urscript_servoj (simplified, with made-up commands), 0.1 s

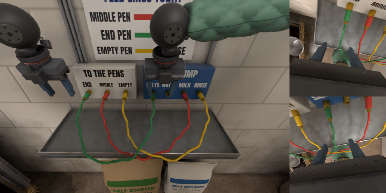R joints 123 36 -97 134 106 -82 93, 505 -27 1117, 21 1 -98, 6 -100 0, 62. L joints -19 111 42 141 108 -82 65, 486 317 1116, 21 1 -98, 4 -100 0, 62. Torso joints 581. Camera 145 8 1356, 81 4 -58, 6 -100 0
right: servoj([2.1530, 0.6275, -1.6889, 2.3343, 1.8492, -1.4279, 1.6179])
right: rq_move(112)
left: servoj([-0.3396, 1.9458, 0.7396, 2.4605, 1.8818, -1.4279, 1.1387])
left: rq_move(112)
set_torso([0.581])

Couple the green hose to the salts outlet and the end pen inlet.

right: servoj([2.1606, 0.6345, -1.6811, 2.3554, 1.8664, -1.4297, 1.6303])
left: servoj([-0.3223, 1.9267, 0.7394, 2.4791, 1.8921, -1.4492, 1.1447])
set_torso([0.582])
